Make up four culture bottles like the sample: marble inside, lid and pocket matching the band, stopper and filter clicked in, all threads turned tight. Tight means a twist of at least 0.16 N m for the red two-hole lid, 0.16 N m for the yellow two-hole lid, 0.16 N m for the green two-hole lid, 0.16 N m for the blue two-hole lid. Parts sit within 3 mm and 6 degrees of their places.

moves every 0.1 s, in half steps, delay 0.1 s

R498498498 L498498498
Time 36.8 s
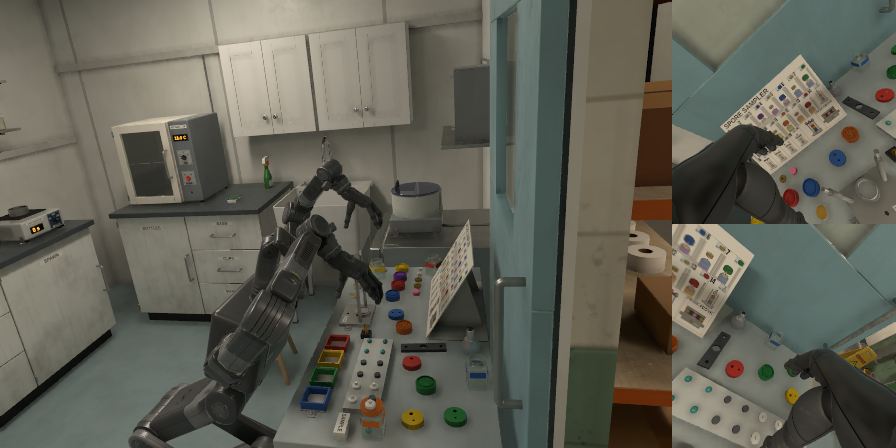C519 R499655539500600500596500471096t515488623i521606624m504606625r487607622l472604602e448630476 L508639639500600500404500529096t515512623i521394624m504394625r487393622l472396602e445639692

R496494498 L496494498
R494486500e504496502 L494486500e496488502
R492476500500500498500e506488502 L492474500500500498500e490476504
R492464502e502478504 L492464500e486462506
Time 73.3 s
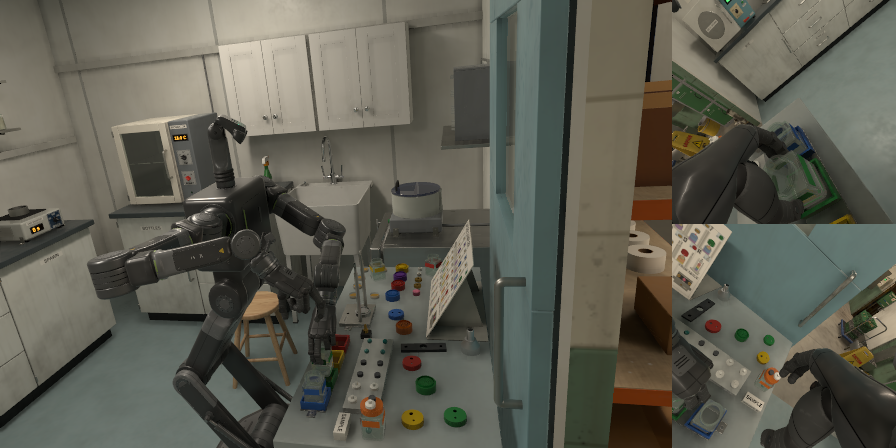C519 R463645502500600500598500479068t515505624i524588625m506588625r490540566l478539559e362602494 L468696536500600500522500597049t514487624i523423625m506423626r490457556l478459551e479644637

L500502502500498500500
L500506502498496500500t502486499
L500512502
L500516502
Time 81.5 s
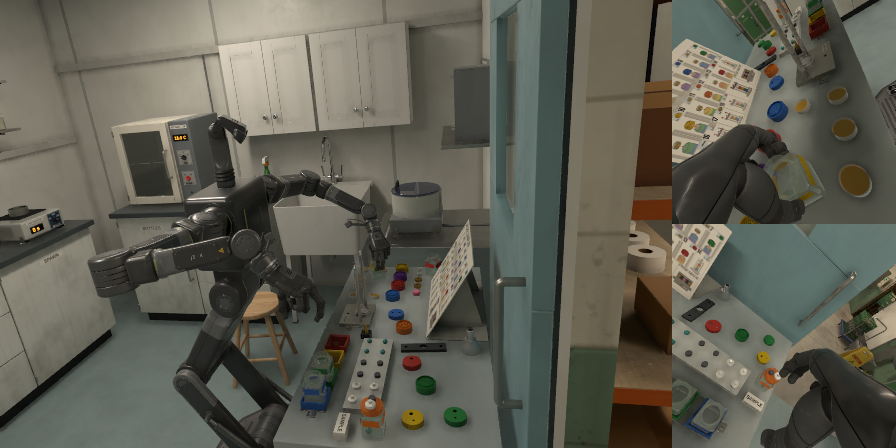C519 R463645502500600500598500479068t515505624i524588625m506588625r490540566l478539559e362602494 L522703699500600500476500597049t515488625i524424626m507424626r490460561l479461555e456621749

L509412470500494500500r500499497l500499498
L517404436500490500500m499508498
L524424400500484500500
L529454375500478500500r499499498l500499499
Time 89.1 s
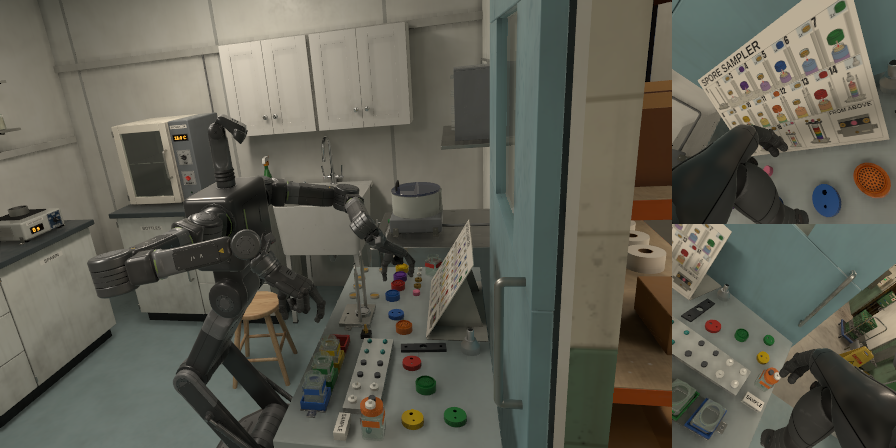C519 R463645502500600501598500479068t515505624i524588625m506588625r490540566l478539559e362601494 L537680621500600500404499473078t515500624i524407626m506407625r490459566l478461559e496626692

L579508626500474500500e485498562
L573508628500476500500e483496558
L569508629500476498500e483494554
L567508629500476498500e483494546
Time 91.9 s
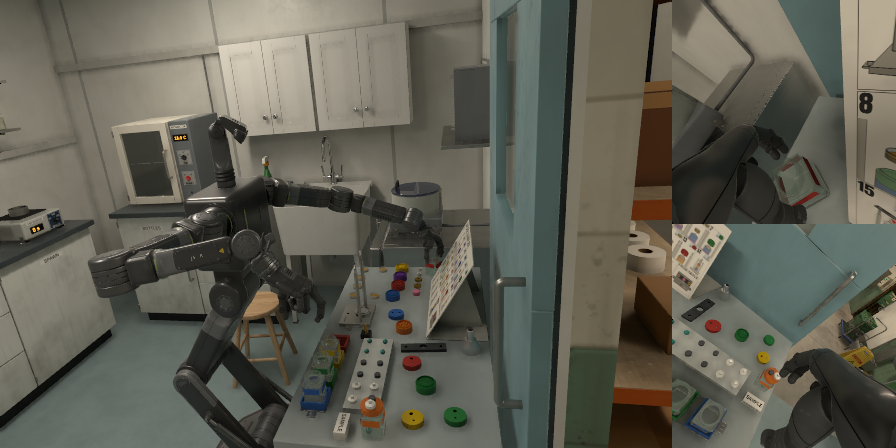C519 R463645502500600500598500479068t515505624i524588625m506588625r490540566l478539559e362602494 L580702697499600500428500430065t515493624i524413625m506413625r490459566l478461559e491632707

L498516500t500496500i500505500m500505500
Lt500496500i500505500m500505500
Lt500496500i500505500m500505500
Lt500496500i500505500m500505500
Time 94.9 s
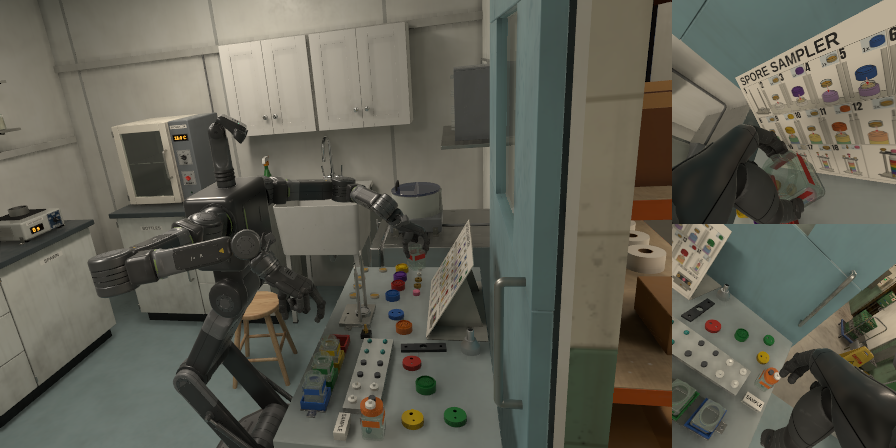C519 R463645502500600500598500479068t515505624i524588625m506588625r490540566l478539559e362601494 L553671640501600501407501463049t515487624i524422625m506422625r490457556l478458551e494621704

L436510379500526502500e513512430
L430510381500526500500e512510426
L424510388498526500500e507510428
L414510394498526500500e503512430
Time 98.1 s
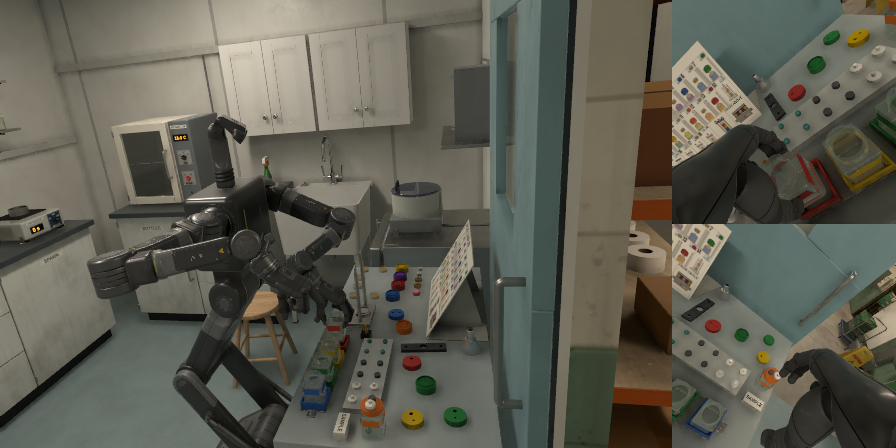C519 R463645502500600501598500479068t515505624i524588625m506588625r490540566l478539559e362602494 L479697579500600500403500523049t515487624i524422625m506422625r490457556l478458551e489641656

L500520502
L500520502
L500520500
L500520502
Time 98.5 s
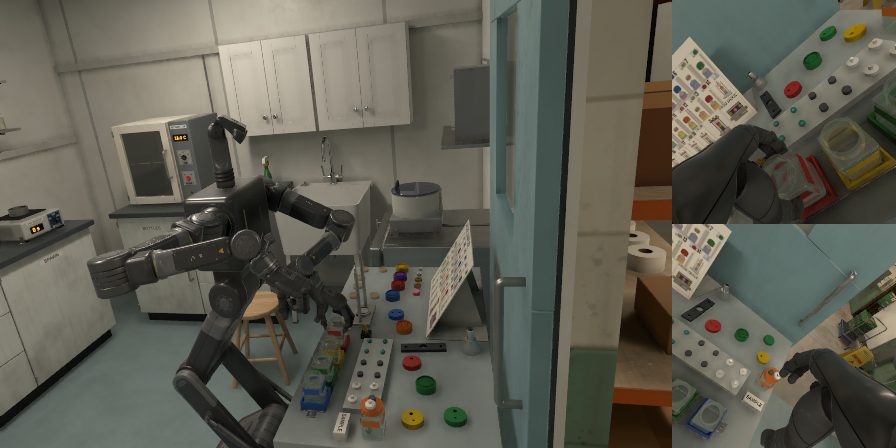C519 R463645502500600501598500479068t515505624i524588625m506588625r490540566l478539559e362602494 L479702579500600500403500524049t515487624i524422625m506422625r490457556l478458551e488643657

L500516502
L502510502
hold
hold
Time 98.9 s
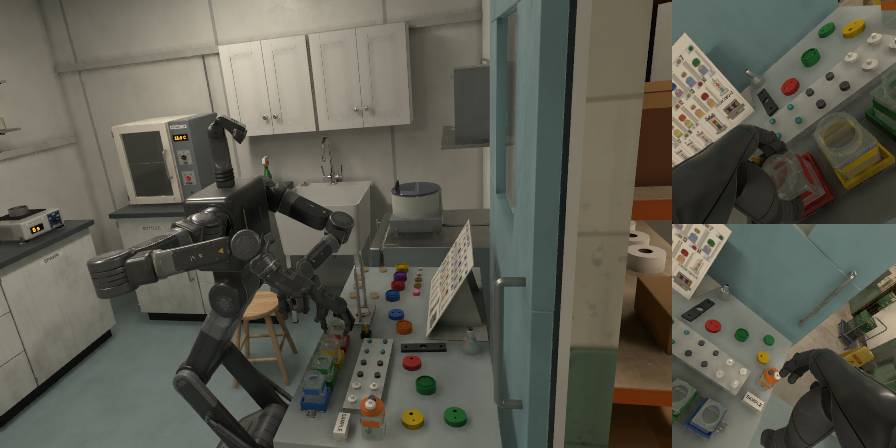C519 R463645502500600500598500479068t515505624i524588625m506588625r490540566l478539559e362602494 L479705579500600500403500524049t515487624i523423625m506423625r490457556l478458551e488645657

hold
Rt500503500i500497500m500497500 L500500502t501489499i500505500m500505499
Rt500509500i500491500m500492500 L500496502t500496500i500501500m500502500
Rt500512500i500488500m500488500 L500496502t500501500i500499500m500499500
Rt500512500i500488500m500488500 Lt500501500i500499500m500499500
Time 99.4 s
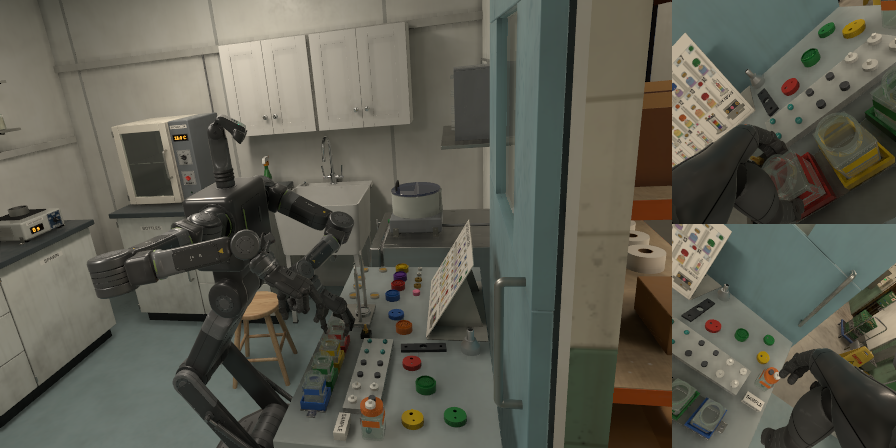C519 R463645502500600501598500479062t515508624i524585625m506585626r490540566l478539559e362602494 L479705579500600500403500524050t515487624i524422625m506422625r490457556l478458551e488645657

Rt500501500i500499500m500499500 L502496502t500502500i500498500m500498500
Rt500505499i499497499m500498499r500500499 L502492502t500502500i500497500m500498500
Rt500502500i500497500m500497500r500500501 L500474502t500505500i500494500m500493500r500501501l500501501e506484496
R502500504t500504500 L500452502t500506500i500492500m500492500r500503503e512474494
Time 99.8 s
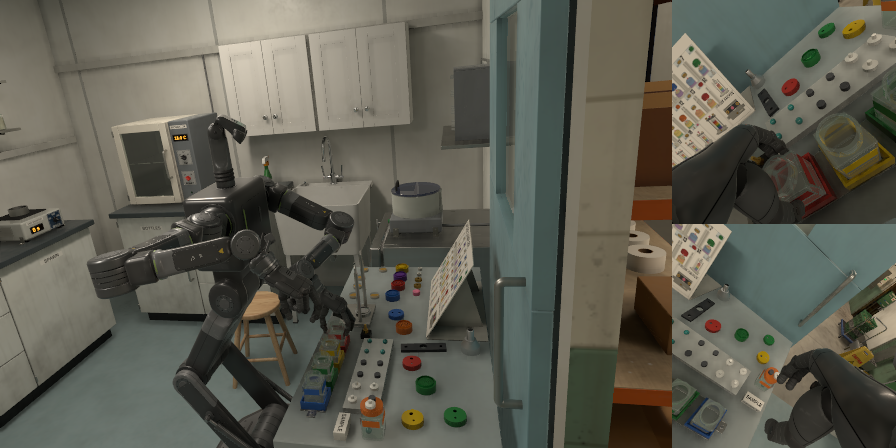C519 R463645502500600501598500479046t515516624i524577625m506577625r490540566l478539559e362602494 L479704579500600500403500524055t515490624i524420625m506420625r490457556l478458551e488644657

R512508516500498500500t500501500i500500501m500499500r500500501 L502416502t500504500r500502506l501502505e518460494
R527522533498496500500t500507499i499498500m500497499r500500499l501500499 L502390504l501501504e520450494
R549542555498490500500t500501500i500499500m500499500r500500499l501500500 L506370508r500500503e522438496
R566562575500488500500t500505499i500496499m500496499r500500499 L512366516r500500502l500501505e526418501
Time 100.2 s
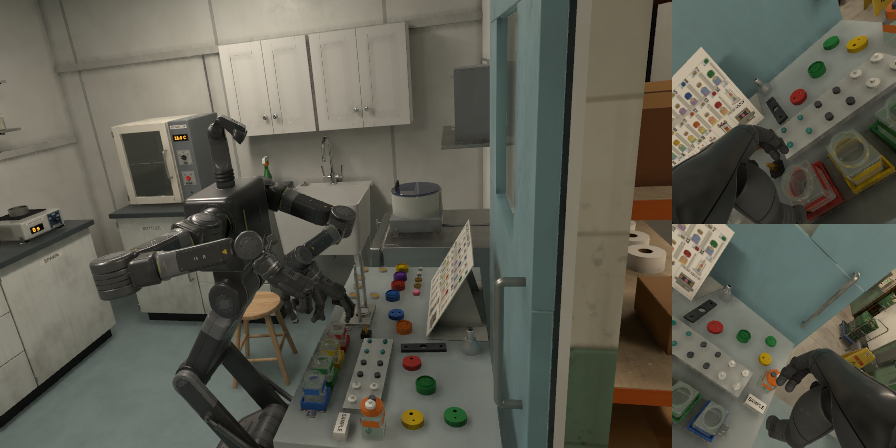C519 R465647505500600500598500480038t515521624i524574626m506573625r490540566l478539559e365603492 L479690579500600500403500524067t515495624i524412625m506413625r490460561l479460555e491637656

R578578590500486500500t500498501i501500500m500501501r500500501l500500501 L521368528r500500502e534376513
R584580594500484500500i500501500m500501500 L533376545r500500502e535352539
R584580596500484500500 L547404567r500500502e528382575
R582580594500486500500 L558436587r500500502e518436602
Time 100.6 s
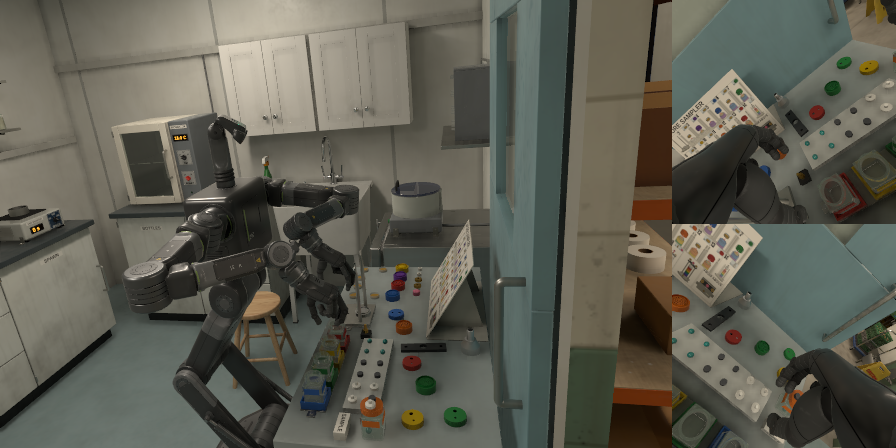C519 R480661521500600500599500490035t515522624i524572625m506572625r490540566l479539559e385611488 L483664584500600500403500524067t515495624i524412625m506412625r490460564l478461559e497615660

R580580596498486498500 L566464607r500500502e509470626
R580580596498484498500 L566478619
R580580594500484498500 L557484627
R578582590500486500500 L547486629
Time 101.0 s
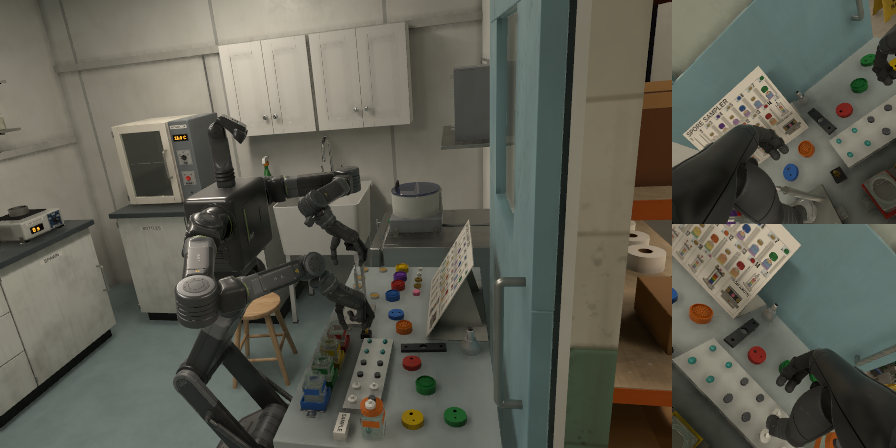C519 R496678539500600500600500500037t515521625i524573625m506572625r490540567l479539560e409624491 L495655604500600500403500524068t515495624i524412625m506412625r490460566l478461560e499606684

R570592581500486500500 L539486633
R561594569500488498500 L531486633
R539586547500492498500 L525484637
R520564524e523530526 L519484636
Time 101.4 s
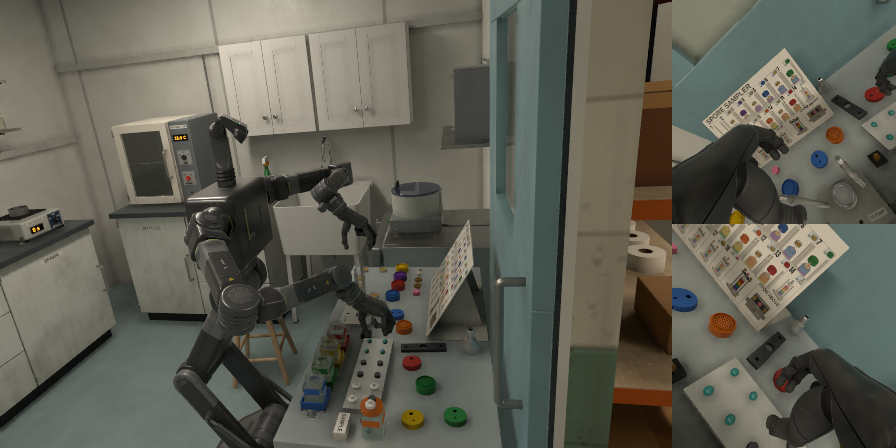C519 R511696556499600500599501510037t515521625i524573625m506572625r490540567l479539560e427638502 L504652630500600500403500524067t515495624i524412625m506412625r490460566l478461560e491606715

R504536506 L513486638
R500512498 L511486636
L511486636
L511484636
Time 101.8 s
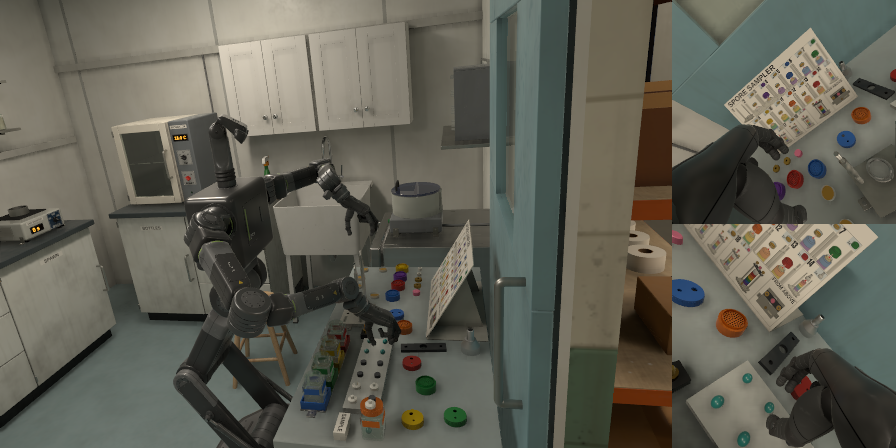C519 R514705559500600500599500512037t515521625i524573625m506572625r490540567l479539560e430642505 L507650657500600500403500524067t515495624i524412625m506412625r490460566l478461560e470607741

R498498498 L511484636
L511484634
L511486632
L511486624
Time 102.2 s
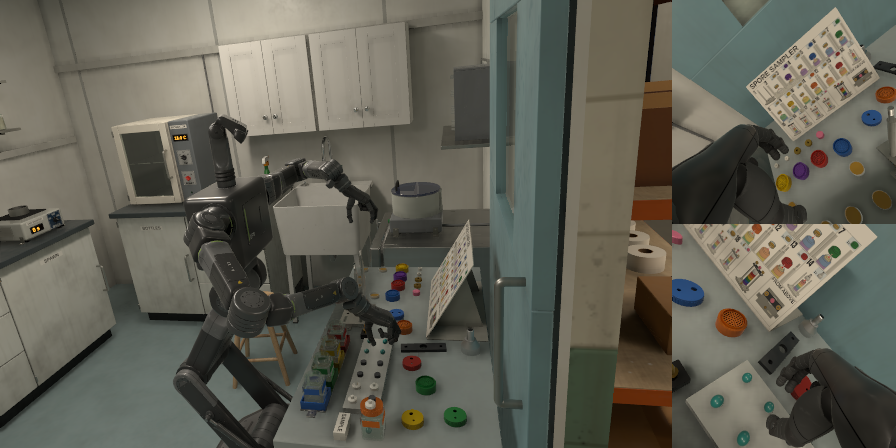C519 R514705559500600500599500511037t515521625i524573625m506572625r490540567l479539560e430642505 L510647684500600500403500524067t515495624i524412625m506412625r490460566l478461560e443607756

L508490598
L505492566e456504509
L503494532e480506504
Le496506502
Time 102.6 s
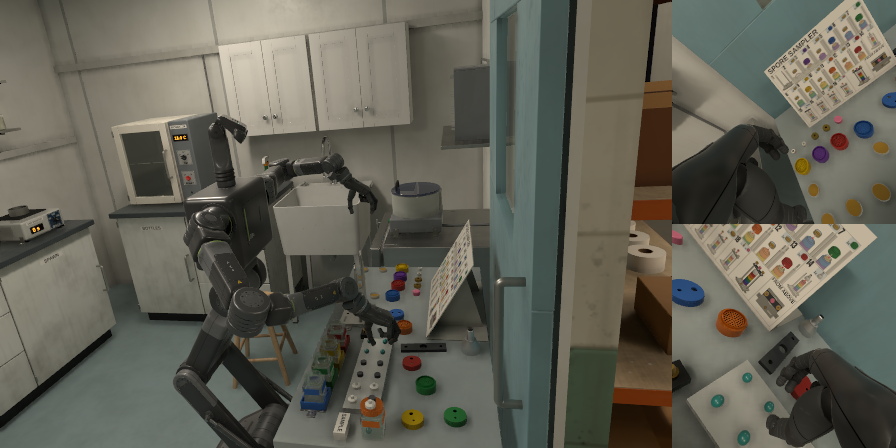C519 R513705559500600500599500511037t515521625i524573625m506572625r490540567l479539560e430642505 L511645705500600500403500524067t515495624i524412625m506412625r490460566l478461560e427607760

L500498498
hold
hold
hold
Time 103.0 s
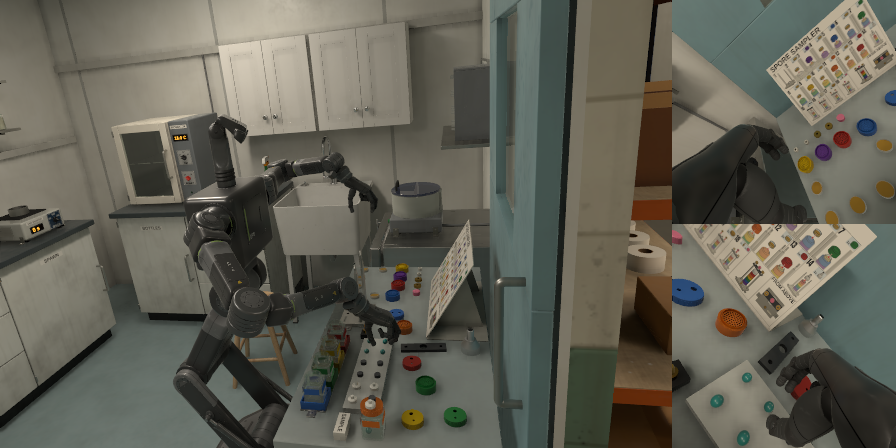C519 R513705559500600500599500511037t515521625i524573625m506572625r490540567l479539560e430642505 L512645707500600500403500524067t515495624i524412625m506412625r490460566l478461560e426608760

hold
R500498496 L498498494
hold
L498498494
hold
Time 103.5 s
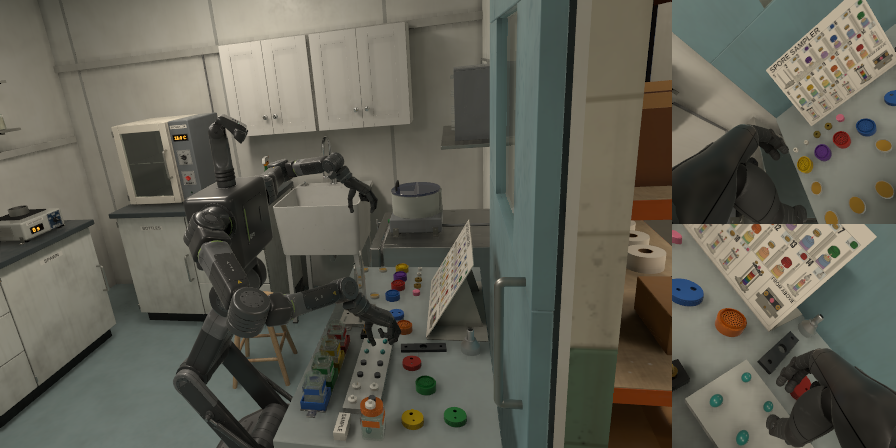C519 R514705559500600500599500511037t515521625i524573625m506572625r490540567l479539560e430642505 L512645706500600500403500524067t515495624i524412625m506412625r490460566l478461560e427608760

hold
hold
R498512498t500506500i500496500m500496500
R498524498i500495500
R498534498t500506499m500496500
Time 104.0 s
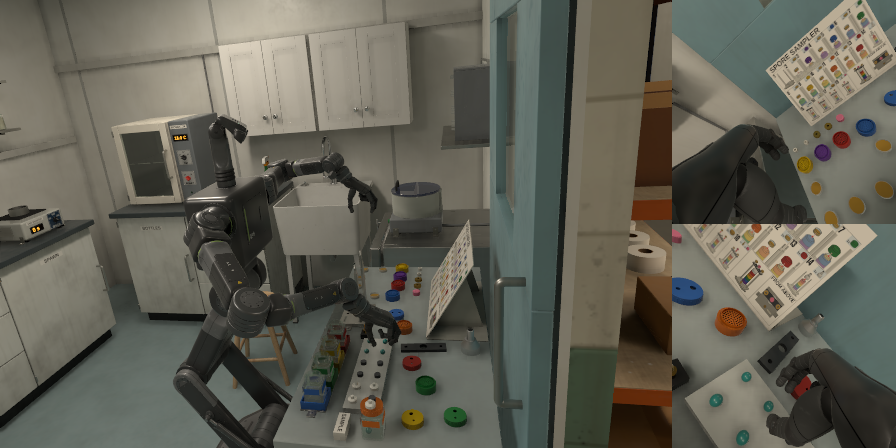C519 R513706559500600500599500511032t515524625i524571625m506571625r490540567l479539560e430642505 L511645706500600500403500524067t515495624i524412625m506412625r490460566l478461560e427608760

R500532498t500506500i500495500m500496500
R500526498i500495500m500496500
R498518498i500495500m500496500
R500508498t500504500i500495500m500496500
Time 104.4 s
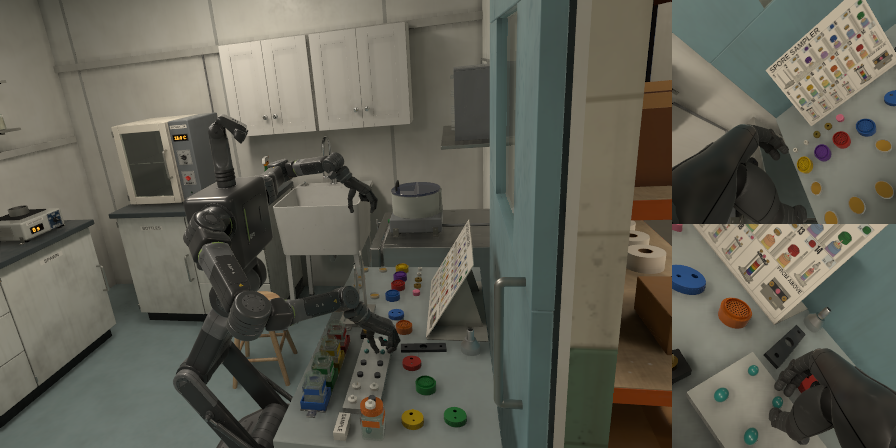C519 R513712559500600500599500511020t515530625i524565625m506566625r490540567l479539560e430645507 L512645706500600500403500524067t515495624i524412625m506412625r490460566l478461560e427608760

Rt500505500i500495500m500496500
Ri500495500m500496500
Rt500506499i500495500m500495500
Rt500507499i500495500m500496500
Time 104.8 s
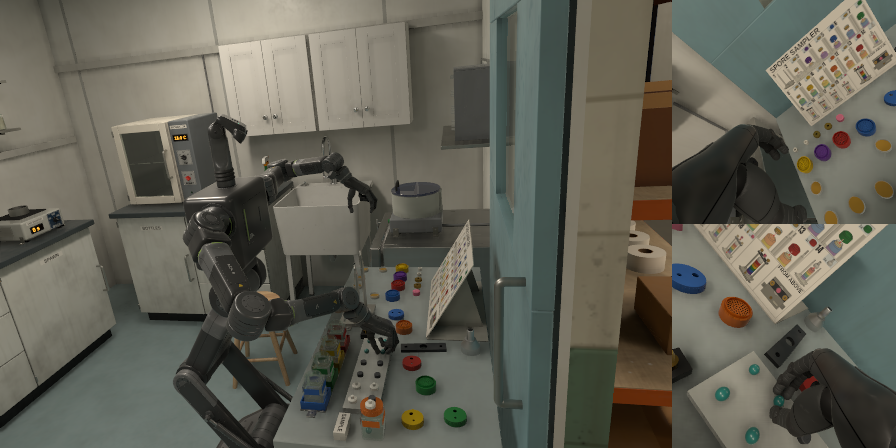C519 R513712559500600500599500511012t515533625i524559625m506561625r490540567l479539560e430645507 L511645706500600500403500524067t515495624i524412625m506412625r490460566l478461560e427607760

Rt500502499m500495500
Rt500503499i500498499m501500500
Rt500507498i499497499m500498499r500500499l500500499
Rt501513496i499496498m500497498r500500497l501500498
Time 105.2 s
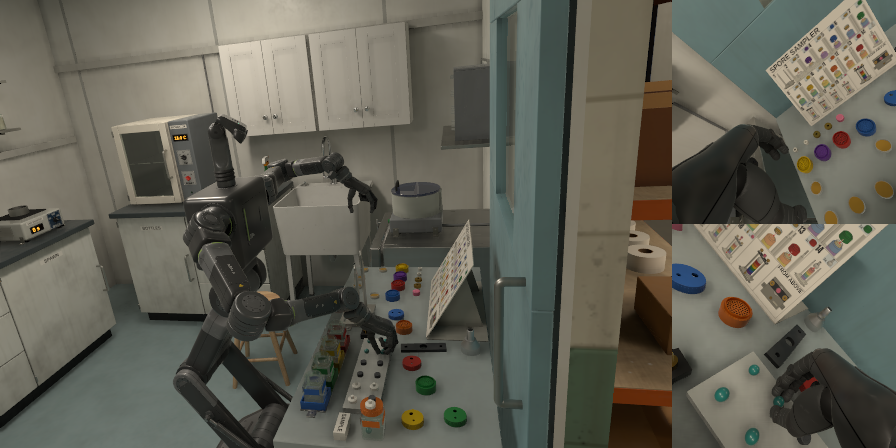C519 R513712559500600500599500511010t515533625i524557626m506558626r490540567l479539560e430645507 L511645706500600500403500524067t515495624i524412625m506412625r490460566l478461560e427608760

R498500498l501500497
R500496498t501510497r500500497
R500484498t501508498m500497499r500500497l501500497
R500466498t501507498i499496499m500497499r500500497
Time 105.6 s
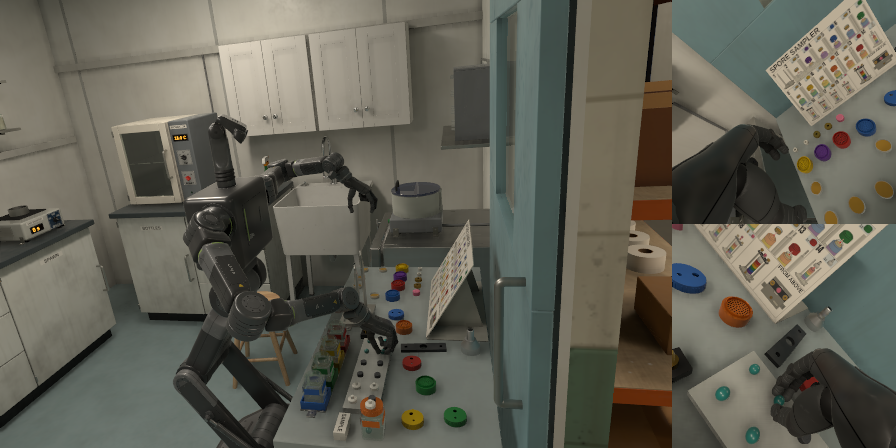C519 R513712559500600500599500511008t515535624i524557625m506558625r490540563l479539557e429645507 L511645706500600500403500524067t515495624i524412625m506412625r490460566l478461560e427608760

R488442488t501506499r500500497l500501498
R469416473i499497499m500498499
R443412449r500501498l500501499
R417428426500498500500e413434438
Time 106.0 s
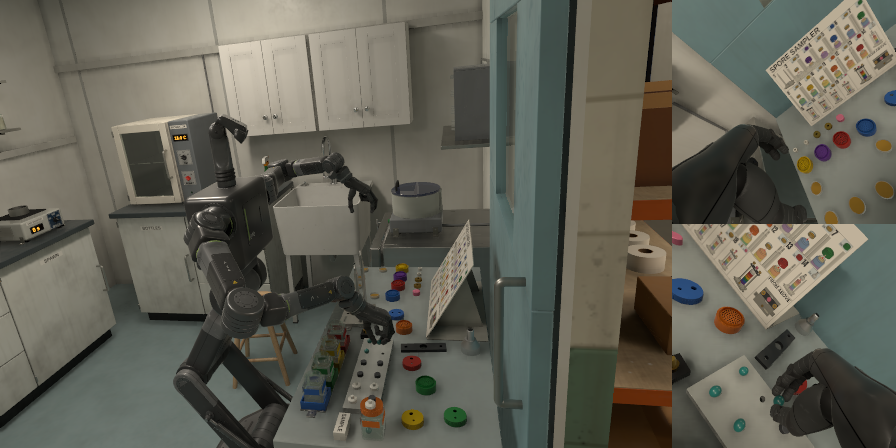C519 R510699555500600500599500511009t515534625i524557626m507559625r490540560l479540554e427640503 L512645706500600500403500524067t515495624i524412625m506412625r490460566l478461560e427608760

R398456412t500506498
R392472406t500505498r500501500
R388482404
R390484404l500500501
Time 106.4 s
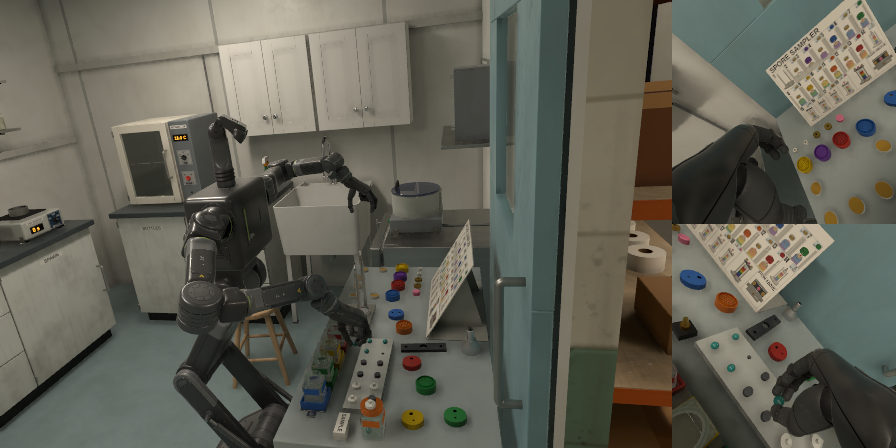C519 R490691538501600500599499512009t515534625i524557626m507559625r490541559l479540554e406628491 L511645706500600500403500524067t515495624i524412625m506412625r490460566l478461560e427607760

R392488406t501505499
R396494410r500500501
R414508424
R443526449
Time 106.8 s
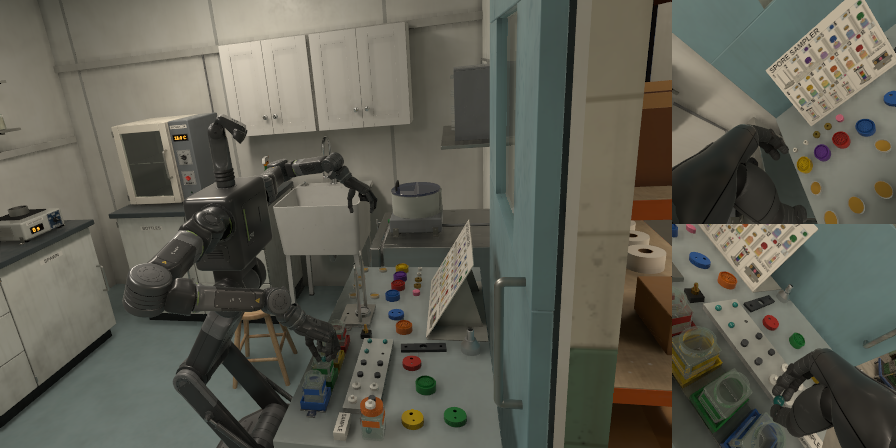C519 R469689520501600500599500512009t515534625i524557625m507559625r490542560l479540555e380612489 L511645706500600500403500524067t515495624i524412625m506412625r490460566l478461560e427607760

R473528473
R492518490
hold
hold
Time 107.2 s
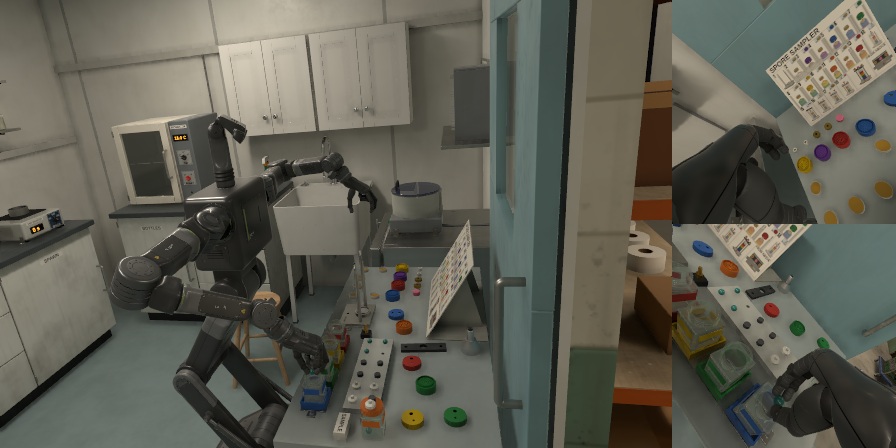C519 R463693515500600500599500512009t515534625i524557625m507559625r490541561l479540555e374608490 L511645706500600500403500524067t515495624i524412625m506412625r490460566l478461560e427607760

R500500500
Rt501504499i500498499 L502500498t500497500i500503500m501503500
R502502500t500501500i500499500m500499500 L508504482t500491500i500509500m501508500
Rt500499500i500501500m500501500 L515510458t500487500i500512500m500512500
R502504498t500499500i500501500m500502500 L528520423500502500500t500488500i500512500m500512500
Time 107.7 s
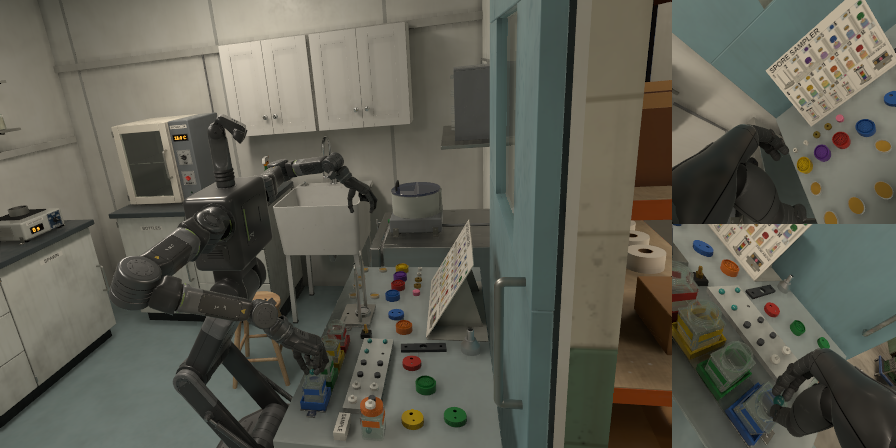C519 R463693515500600500599500512009t515534625i524557625m507559625r490541561l479540555e374608490 L511645705500600500403500524062t515492624i524415625m506415625r490460566l478461560e428607760

R502502498t500498500i500502500m500502500 L538530393500504500500t500498500i500501500m500501500
Rt500497500i500503500m500503500 L545538373500504500500t501494499i500503499m500503499r500500499l501499499
Rt500495500i500507500m500506500r500500501l500500501 L545542369500504500500t500498500i500502500m500502500r500500501l501500500
Rt500494500i500508500m500507500r500500502l500500502 L545542367500504500500t500497500i500504500m500504500r500500501
